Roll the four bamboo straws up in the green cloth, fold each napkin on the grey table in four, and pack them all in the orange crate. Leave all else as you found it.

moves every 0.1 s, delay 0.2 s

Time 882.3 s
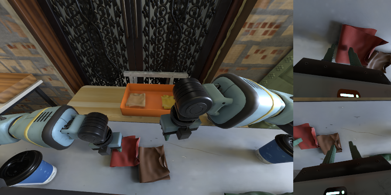C546 R526598287500600500599500516042e602554282 L464628286506600500600494504042e384567279 E503545

hold
hold
L500501500
L500502500
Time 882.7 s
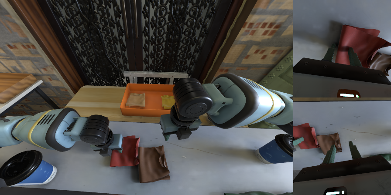C546 R526598287500600500599500516042e602554283 L464630287506600500600494504042e384569278 E503545

hold
L500503500
Le500497501
hold
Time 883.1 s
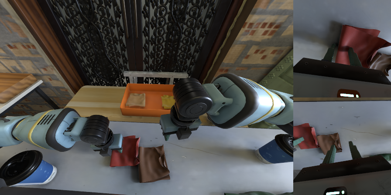C546 R526598287500600500599500516042e602554283 L464630287506600500600494504042e384569278 E503545

hold
L501502500500500499496
L502502500500500499491
L503502500
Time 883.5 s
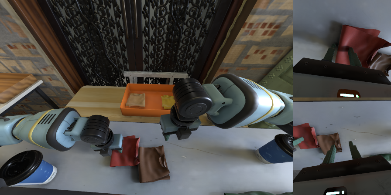C546 R526599287500600500599500516042e602555283 L464630287505600500600495504041e384568279 E503545

L505502500500500500493
L505502500
L504502500500500499496
L503502500
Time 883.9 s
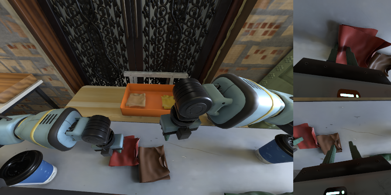C546 R526598287500600500599500516042e602555283 L465630287505600500600495504026e385568279 E503545

L503502500499500500495
L503502500
L503502500500500500495
L503502499
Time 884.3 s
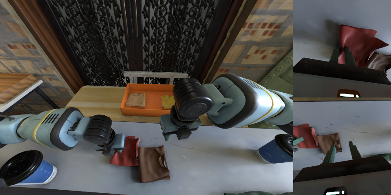C546 R526598287500600500599500516042e602555283 L466630287506600500600494504018e386568280 E503545

L503502499500500500496
L503502500
L503502500500500500496
L503502500
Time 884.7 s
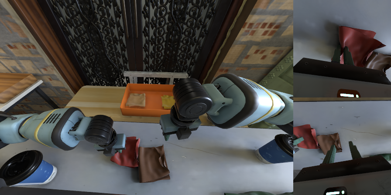C546 R526598287500600500599500516042e602555283 L467630287506600500600494504011e387569281 E503545

L503503499
hold
L502502500
hold
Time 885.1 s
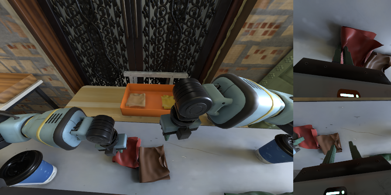C546 R526598287500600500599500516042e602555283 L468630287506600501600494504008e388569281 E503545

hold
hold
L503490500
L505477500
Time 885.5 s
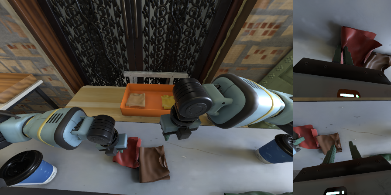C546 R526598287500600500599500516042e602555283 L469630287506600501600494504008e388569282 E503545

L506470500
L505471500500500500495
L503482500
hold
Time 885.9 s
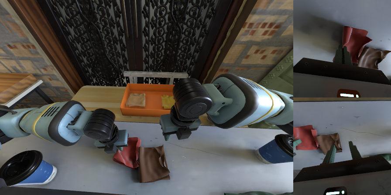C546 R526598287500600500599500516042e602555283 L471620287506600500600494504004e390566284 E503545

hold
hold
hold
hold
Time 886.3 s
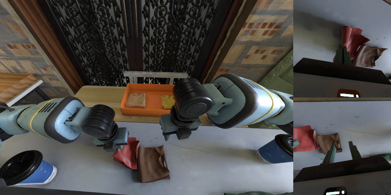C546 R526598287500600500599500516042e602555282 L471617287506600500600494504002e391564285 E503545

L503490501500500502500
L505480501500500504500e512485512
L506477501500500504500
L504477502499500504500
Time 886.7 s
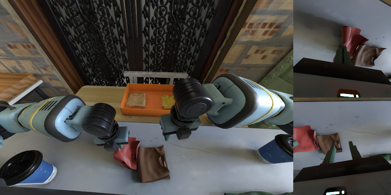C546 R526598287500600500599500516042e602555283 L472614287504600500600496504002e392563286 E503545

R500500500 L499469506
L493461509500500501500
L490458510
L491461509
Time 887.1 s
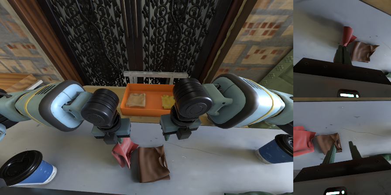C546 R526598287500600500599500516042e602554282 L473602289500600500600500504002e396556290 E503545

L494475506
hold
hold
hold
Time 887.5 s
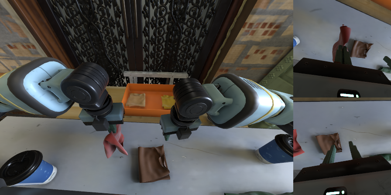C546 R526598287500600500599500516042e602555283 L469588292500600500600500504002e393548289 E503545

hold
hold
hold
hold
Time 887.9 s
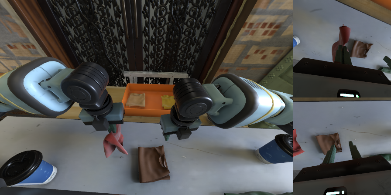C546 R526598287500600500599500516042e602555282 L470589292500600500600500504002e393548289 E503545

hold
hold
hold
hold
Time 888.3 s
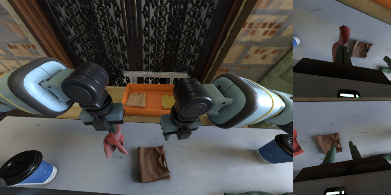C546 R526598287500600500599500516042e602555282 L470589292500600500600500504002e393548289 E503545

hold
R496502498 L498498507500493500500
R492505496 L497495514500486500500
R490506495500501500500 L496494517500484500500
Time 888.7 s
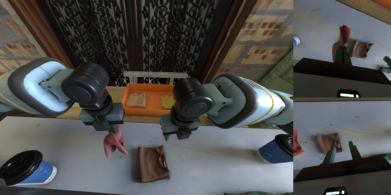C546 R526598287500600500599500516042e602555282 L470589292500600500600500505002e393548289 E503545

R490506495 L496494517500484500500
R490506495 L496494516501484501500
R491506495500501500500 L496494516501484501500e500493500
R491506495 L497494517500484500500e500493500
